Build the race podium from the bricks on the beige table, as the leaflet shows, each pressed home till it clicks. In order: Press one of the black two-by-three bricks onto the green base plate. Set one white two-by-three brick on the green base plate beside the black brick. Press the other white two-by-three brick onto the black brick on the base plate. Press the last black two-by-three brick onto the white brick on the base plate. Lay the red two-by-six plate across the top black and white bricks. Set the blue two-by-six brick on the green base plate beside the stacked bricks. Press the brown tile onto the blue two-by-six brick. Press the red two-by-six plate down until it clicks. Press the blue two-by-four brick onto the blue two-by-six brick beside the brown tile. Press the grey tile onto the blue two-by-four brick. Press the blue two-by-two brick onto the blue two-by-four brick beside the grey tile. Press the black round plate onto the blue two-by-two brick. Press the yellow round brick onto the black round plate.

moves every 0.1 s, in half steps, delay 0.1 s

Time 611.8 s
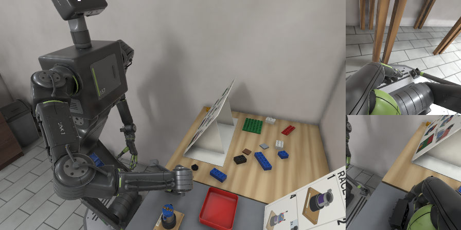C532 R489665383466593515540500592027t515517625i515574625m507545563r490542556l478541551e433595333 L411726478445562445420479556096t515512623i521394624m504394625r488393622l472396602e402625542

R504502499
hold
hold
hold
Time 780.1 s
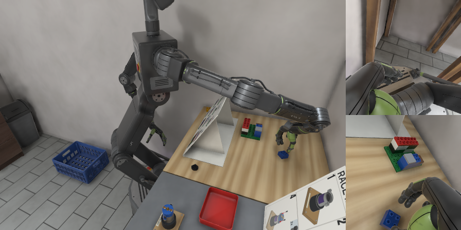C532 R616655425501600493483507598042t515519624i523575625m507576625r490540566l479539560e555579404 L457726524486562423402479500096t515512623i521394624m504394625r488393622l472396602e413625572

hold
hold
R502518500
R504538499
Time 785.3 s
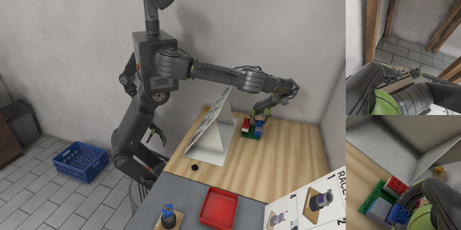C532 R604652470505600498408506539025t515526624i523567625m505567625r490543556l478541551e567578430 L457726524486562423402479500096t515512623i521394624m504394625r488393622l472396602e413625572

hold
hold
R499498498
hold
Rt502530489
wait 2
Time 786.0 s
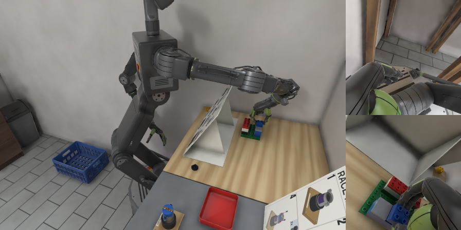C532 R604652470505600498408506539026t515526624i523567625m505567625r490543556l478541551e567578429 L457726524486562423402479500096t515512623i521394624m504394625r488393622l472396602e413625572

R500502500500502500500
R500506500
R498504500
hold
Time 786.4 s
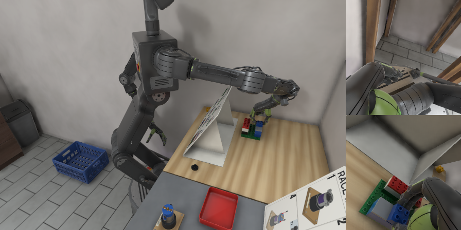C532 R604653470505600498409506540025t515526624i523567625m505567625r490543556l478541551e567578430 L457726524486562423402479500096t515512623i521394624m504394625r488393622l472396602e413625572

hold
hold
R498508500
R498516500
R498522500
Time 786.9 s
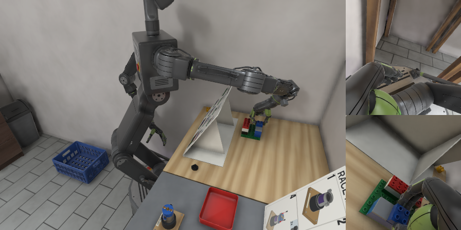C532 R604653470506600498409506540025t515526624i523567625m505566625r490543556l478541551e567579429 L457726524486562423402479500096t515512623i521394624m504394625r488393622l472396602e413625572

R500524500
R500524500
Rt504532488i499485495
R500508498
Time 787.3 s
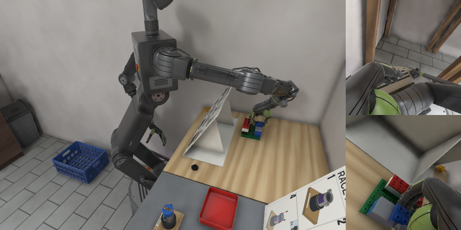C532 R604654470506600498409506540025t515525624i523565625m505565624r490543556l478541551e567580430 L456727524486562423402479500096t515512623i521394624m504394625r488393622l472396602e413625572

R500498498
R500496498
hold
hold
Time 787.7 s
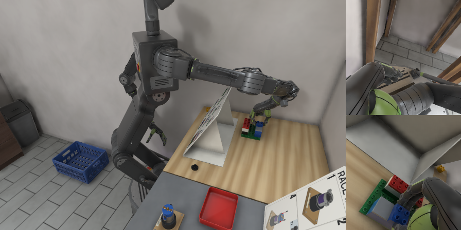C532 R604654470505600498409506540025t515525624i523566625m505566624r490543556l478541551e567579430 L457726524486562423402479500096t515512623i521394624m504394625r488393622l472396602e413625572

hold
Rt502524492i499489496m500489496
Rt501509498i500496499m500496499
Rt500499500i500501500m500501500
Rt500497500i500503500m500503500
Rt500496500i500505500m500505500
Rt500495500i500507500m500508500r500500503l500500503
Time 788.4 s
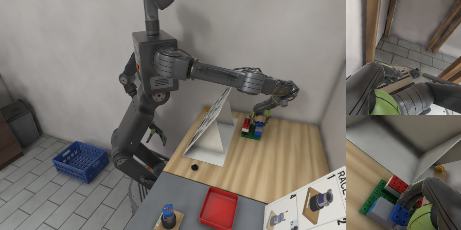C532 R604654470505600498409506540030t515522624i524567625m506567624r490543556l478541551e567579430 L457726524486562423402479500096t515512623i521394624m504394625r488393622l472396602e413625572

Rt500497500m500505501r500499504l500499503
Rt500499500i500503500r500498507l501498506
Rl500499504
Rm501500500r500500503l500500503
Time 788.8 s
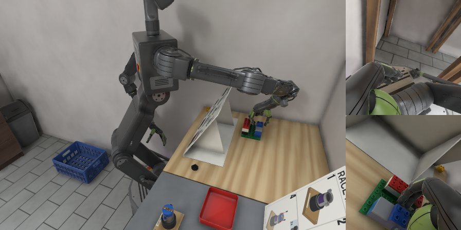C532 R604654470505600498409506540040t515519624i524574625m506574625r490542560l478540554e567579430 L457726524486562423402479500096t515512623i521394624m504394625r488393622l472396602e413625572

R500494500r500500502l500500502
R500478500r500500502e503482497
R500462500
R512462495503500505500l501500501
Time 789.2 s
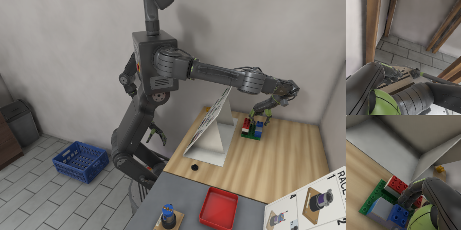C532 R604652470505600498409506540040t515519624i524574625m507574625r490541564l478540558e567578429 L457726524486562423402479500096t515512623i521394624m504394625r488393622l472396602e413625572

R519470490503500511500r500499501
R514484493504500509500
Rl500500501
hold
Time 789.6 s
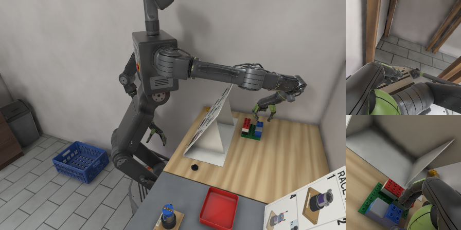C532 R607646469500600500408500540040t515519624i524574625m507574625r490540566l479540559e568576433 L457726524486562423402479500096t515512623i521394624m504394625r488393622l472396602e413625572

hold
B499500499
B495498491
B486494476
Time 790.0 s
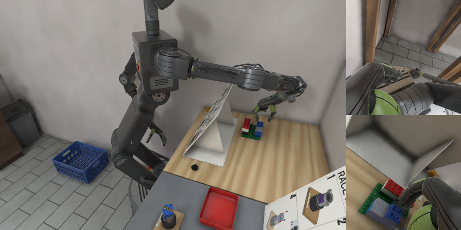C532 R607646468500600501409500540040t515519624i524574625m507574625r490540566l479539560e568577433 L457726524486562423402479501096t515512623i521394624m504394625r488393622l472396602e413625572

B475490460
B466488447
B460486437
B458486432
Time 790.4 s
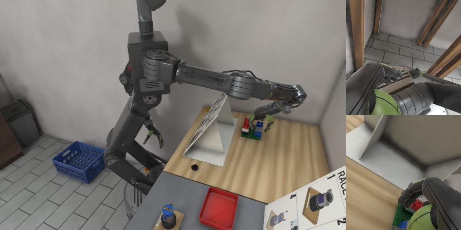C532 R592646443500600500414500552040t515519624i524574625m507574625r490540566l479539560e552576415 L450726518476562425403479513096t515512623i521394624m504394625r488393622l472396602e413625571

B458486432
B462487438
B468489448
B476491461
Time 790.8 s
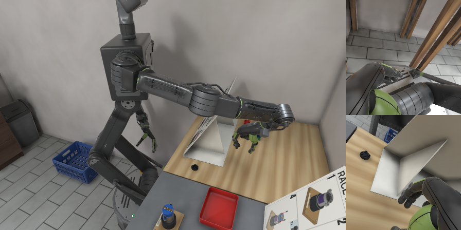C532 R563646410501600501426500567040t515519624i524574625m507574625r490540566l479539560e519577391 L439726511462562431407479532096t515512623i521394624m504394625r488393622l472396602e413625570

B487495478
R506500503
hold
hold
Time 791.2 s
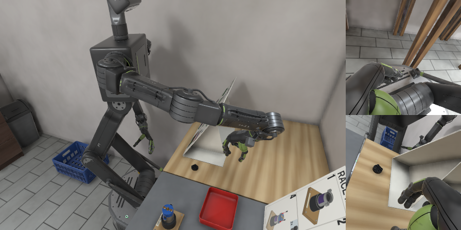C532 R554646402501600501430500571040t515519624i524574625m507574625r490540566l479539560e504577383 L435726509459562434409479537096t515512623i521394624m504394625r488393622l472396602e413625570

hold
hold
hold
hold
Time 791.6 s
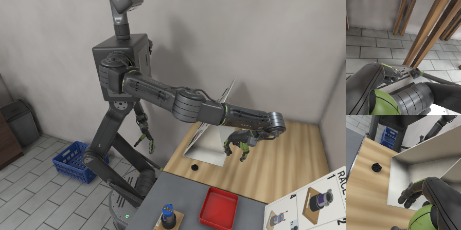C532 R555646402500600500430500571040t515519624i524574625m507574625r490540566l479539560e505577383 L436726510459562434409479537096t515512623i521394624m504394625r488393622l472396602e413625570

hold
hold
Rt500498501i499504502m499497499
Rt500489502i498514503m499484489
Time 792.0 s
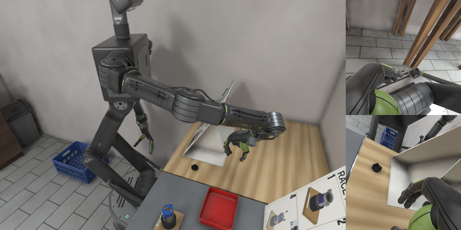C532 R555646402500600500430500571040t515519624i524574625m507574625r490540566l479539560e505577383 L436726510459562434409479537096t515512623i521394624m504394625r488393622l472396602e413625570

Rt500478501i496524501m499473471
Rt500474498i493523497m500476461
Rt500480497i494517496m501486466
Rm501498481
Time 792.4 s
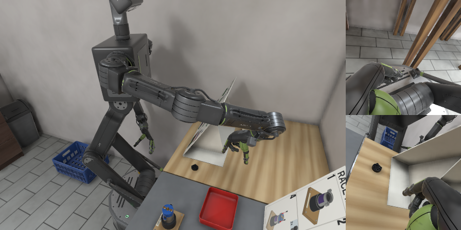C532 R554646402500600500430500571062t515495625i518599626m506546590r490540566l479539560e505577383 L436726510459562434409479537096t515512623i521394624m504394625r488393622l472396602e413625570

Ri498506498m500498492
Rm500499494
R498498500500502500500t500504501i499495501m500499496
R492496497498512498500t500511501i500488501
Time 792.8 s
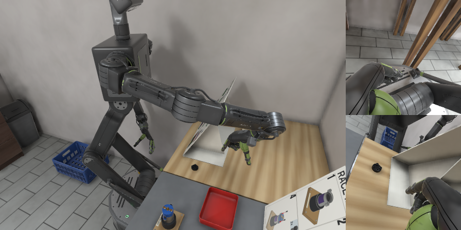C532 R554646402500600500430500571071t515488623i515605624m506543576r490540566l479539560e505577383 L436726510459562434409479537096t515512623i521394624m504394625r488393622l472396602e413625570

R481492490497526496500t500514501i500488501
R468488484496542497500t500512498i500488494
R457486481494558497500t500510493i500488487
R451484480491566495500t501512485i501487483e414472415
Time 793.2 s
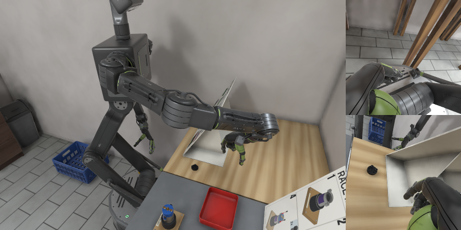C532 R550645399502600497449504586047t515504623i515588622m506544575r490540566l479539560e498575373 L436726510459562434409479537096t515512623i521394624m504394625r488393622l472396602e413625570

R451482480491566495500t501510485i501491488e409466425
R452484484494566497500t500504491i501497494
R454486488494568499500t499502497i500501500
R453492492494568501500t500506498i500496499m500500498r500500498l500500499
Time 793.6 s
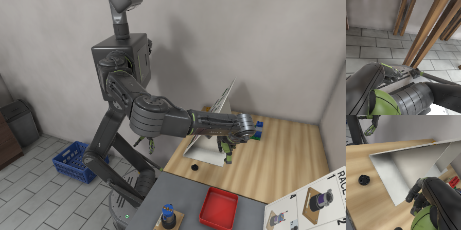C532 R539642395501599490496510599031t516515609i516577607m506544575r490540566l479539560e479569357 L436726510459562434409479537096t515512623i521394624m504394625r488393622l472396602e413625569

R452496500496568501500t500501500i500499500m500500499r500501500l500499500
R449506511500568500500t501504499i501495498m500500498r500500499l500500499
R448512521504566499500t500498500i500499500m500500501r500500501l501500500
R450520535506562497500t500502499i500497499m500500499r500500499l501500499
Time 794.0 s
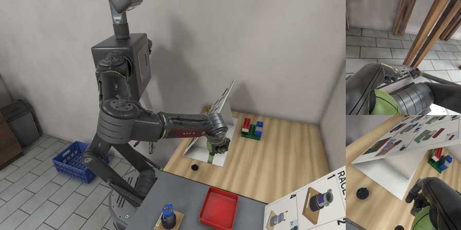C532 R529642395495599489545512589026t516518608i517574607m506544573r490540565l478539559e461566350 L436726510459562434409479537096t515512623i521394624m504394625r488393622l472396602e413625569

R453526544507554495500t500500499i499503501m500500501r500500501l500500501
R458530548509548493500t500500499m500500501
R464538545507542493500
R467544541505536493500i500501500
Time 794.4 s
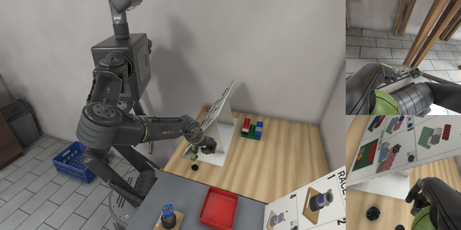C532 R519649404496600496575505565026t516518607i516576608m506544574r490540566l478539560e450568347 L436726510459562434409479537096t515512623i521394624m504394625r488393622l472396602e413625569

R474546536505532493500
R485544524505520495500e500532502
R493540511502510498500e504526501
R498524502
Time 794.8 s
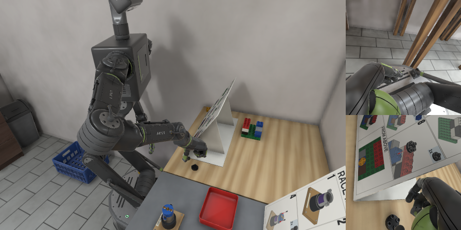C532 R514659411500600500586500550027t516518607i516576607m506544574r490540566l478539560e450573348 L436727510459562434409479537096t515512623i521394624m504394625r488393622l472396602e413625570

hold
R502498500500500500500
hold
hold
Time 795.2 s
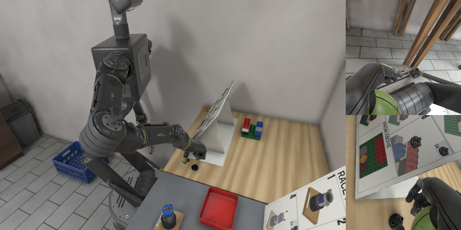C532 R514660411500600500587500549027t516518607i516576607m506544574r490540566l478539560e451575348 L436726510459562434409479537096t515512623i521394624m504394625r488393622l472396602e413625570

R502500502
hold
R504508499
R505520495
R505534491500498500500
R505546489
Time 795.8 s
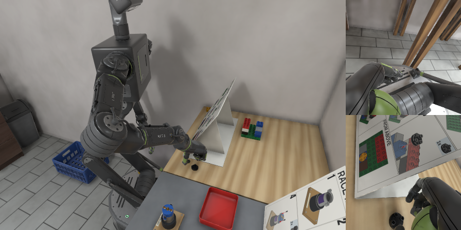C532 R514663410500600500587500550027t516518607i516576607m506544574r490540566l478539560e452576348 L436726510459562434409479537096t515512623i521394624m504394625r488393622l472396602e413625570

R505546493500498500500
R504534497
R502518500
R500506502
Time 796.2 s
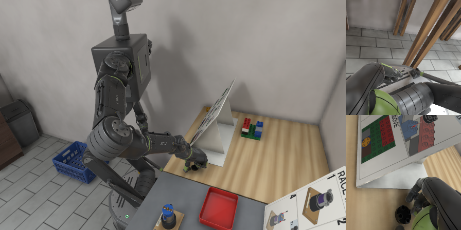C532 R515672408500600500586500551027t516518607i516576607m506544574r490540566l478539560e454579349 L436726510459562434409479537096t515512623i521394624m504394625r488393622l472396602e413625570

hold
hold
Rt501505500i500496501
hold
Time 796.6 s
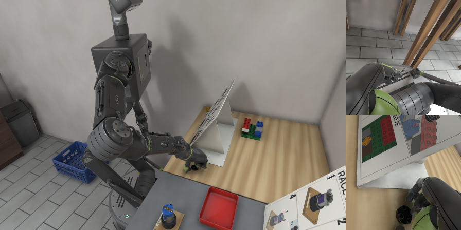C532 R515672409501600500586500551027t515518606i516576607m506544574r490540566l478539560e454580349 L436726510459562434409479537096t515512623i521394624m504394625r488393622l472396602e413625570

Ri500496501
Ri501496501
Ri501496501
Ri501496501
